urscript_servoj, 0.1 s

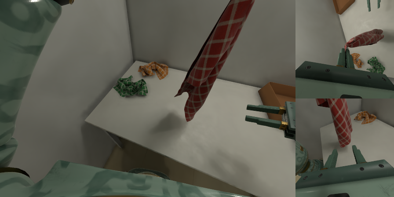R joints 105 105 -108 122 156 -54 -59, 379 -328 241, 41 78 -47, 89 -47 0, 47. L joints 127 -9 -50 56 120 -120 -29, 482 -124 610, 44 -47 -76, -48 60 -64, 2. Torso joints 321. Base. Head 9 52. Camera 147 11 551, 61 9 -78, 15 -99 0
servoj([1.8326, 1.8381, -1.8895, 2.1335, 2.7215, -0.9421, -1.0376]) # right
rq_move(147) # right
servoj([2.2240, -0.1580, -0.8746, 0.9693, 2.1031, -2.1019, -0.5137]) # left
rq_move(251) # left
set_torso([0.321])
set_base([0.000, 0.000, 0.0000])
set_head([0.1505, 0.9004])

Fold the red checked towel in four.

servoj([1.8227, 1.8258, -1.9098, 2.1464, 2.6950, -0.8987, -1.0577]) # right
servoj([2.2256, -0.1556, -0.8913, 0.9587, 2.0812, -2.0560, -0.4000]) # left
rq_move(255) # left
set_base([0.000, 0.000, 0.0001])
set_head([0.1495, 0.9004])
